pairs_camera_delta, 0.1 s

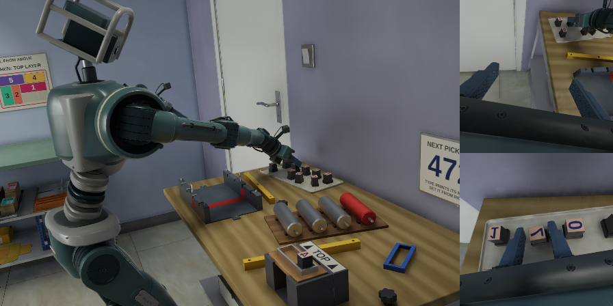R 254 37 1671, 69 44 57, 57 15 -81, 36. L -188 -131 1743, 82 52 22, 10 26 -96, 110. Base. Camera 1353, -10 -96 -27

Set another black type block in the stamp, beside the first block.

R: position x=+0 y=+0 z=+0 grip=-36 | base forward=+0 left=+0 turn_left=+0.0
